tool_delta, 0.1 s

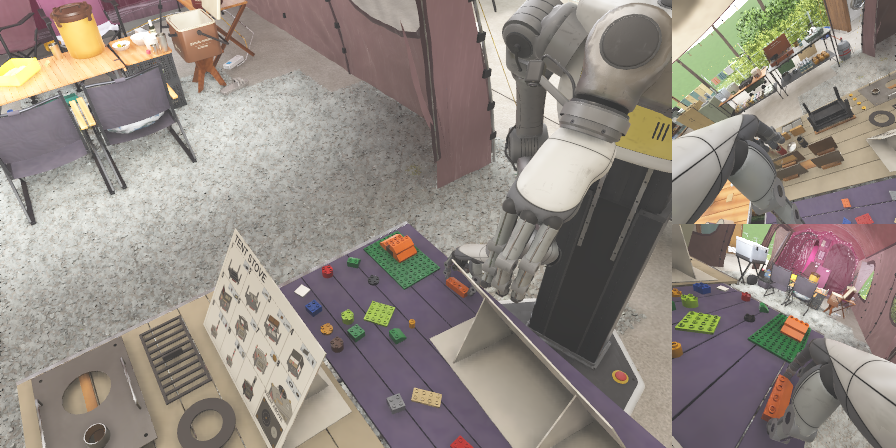R 253 1035 881, -19 97 -15, -61 0 79, 38, tips 12 13 134, 16 87 135, 7 48 72, -10 44 64. L 188 432 414, 0 100 0, 68 0 73, 104, tips 9 10 133, 25 -112 135, 7 -113 135, -11 -113 131. Base. Camera 1057, -5 67 74, 100 7 0

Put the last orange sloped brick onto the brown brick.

R501501495501501499485t501518498i501483498m500500497r500501497 L500500500 B500500500
